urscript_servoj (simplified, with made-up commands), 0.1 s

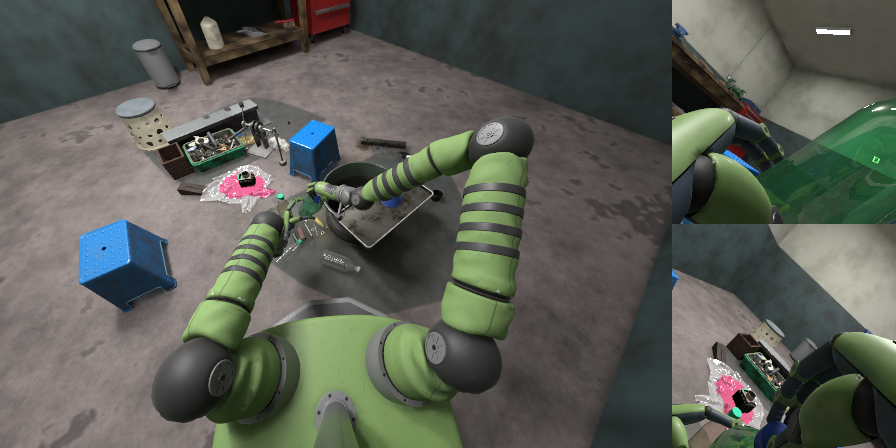R joints 10 51 23 117 -25 -32 -42, 645 21 489, 43 27 -86, 48 75 47, 25, tips 16 19 148, 23 59 144, 6 60 144. L joints -6 104 -35 70 -12 -100 78, 734 78 309, 47 -88 -7, -77 -37 -52, 84, tips 14 9 145, 23 -90 144, 6 -90 144. Torso joints 87. Camera 44 -6 1188, 56 -4 -83, -8 -100 0
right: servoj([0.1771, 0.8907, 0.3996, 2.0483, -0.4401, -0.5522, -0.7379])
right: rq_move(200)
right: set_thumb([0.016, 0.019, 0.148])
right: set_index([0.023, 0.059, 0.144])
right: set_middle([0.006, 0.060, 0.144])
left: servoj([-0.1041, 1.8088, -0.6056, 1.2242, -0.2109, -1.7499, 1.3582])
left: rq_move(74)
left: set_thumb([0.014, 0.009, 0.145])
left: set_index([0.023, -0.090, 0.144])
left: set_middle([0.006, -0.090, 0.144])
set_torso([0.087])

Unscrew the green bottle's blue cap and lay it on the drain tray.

right: servoj([0.4702, 1.0329, 0.7651, 1.9058, -0.9392, -0.0421, -0.8557])
right: rq_move(232)
right: set_thumb([0.019, 0.053, 0.146])
right: set_index([0.020, 0.037, 0.135])
right: set_middle([0.006, 0.047, 0.139])
left: servoj([-0.1056, 1.8074, -0.6059, 1.2264, -0.2113, -1.7501, 1.3580])
left: rq_move(106)
left: set_thumb([0.017, -0.004, 0.148])
left: set_index([0.022, -0.079, 0.143])
left: set_middle([0.006, -0.082, 0.143])
